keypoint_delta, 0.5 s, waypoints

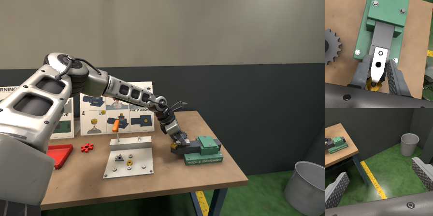R 340 70 -187, 32 47 82, 95 -12 -30, 110. L 88 393 484, 52 85 6, 12 -1 -99, 30. Base. Head 36 26. Camera 495, 0 44 90, 100 0 0

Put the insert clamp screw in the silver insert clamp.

L473464507481513517455513520 B500500500
